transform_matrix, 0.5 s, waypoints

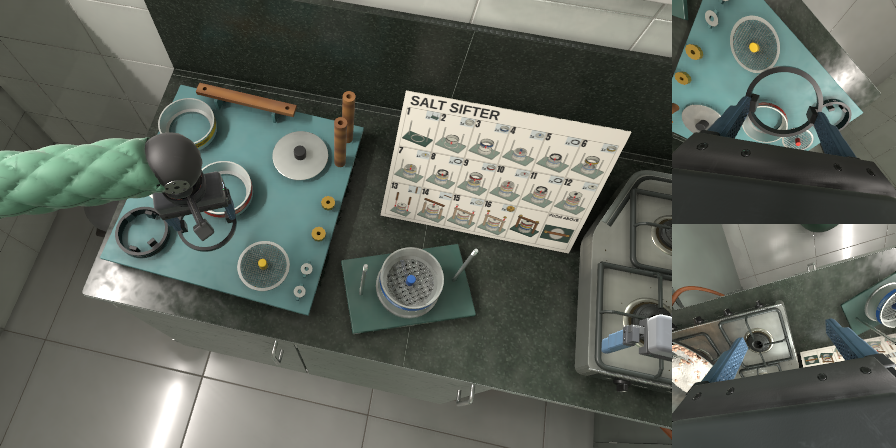R 548 -423 304, 0 0 -100, 0 100 0, 110. L 633 323 212, 0 1 -100, -45 89 0, 89. Camera 333 3 1088, 37 9 -93, 24 -97 0
right matrix: -1.000 0.001 -0.003 0.548 0.001 1.000 -0.001 -0.423 0.003 -0.001 -1.000 0.304; gripper: 0.110
left matrix: -0.892 -0.452 0.004 0.633 -0.452 0.892 0.007 0.323 -0.007 0.005 -1.000 0.212; gripper: 0.089

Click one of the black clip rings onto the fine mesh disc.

right matrix: -1.000 0.001 -0.003 0.548 0.001 1.000 0.000 -0.424 0.003 0.000 -1.000 0.304
left matrix: -0.907 -0.422 0.003 0.642 -0.422 0.907 0.003 0.130 -0.004 0.002 -1.000 0.252; gripper: 0.079
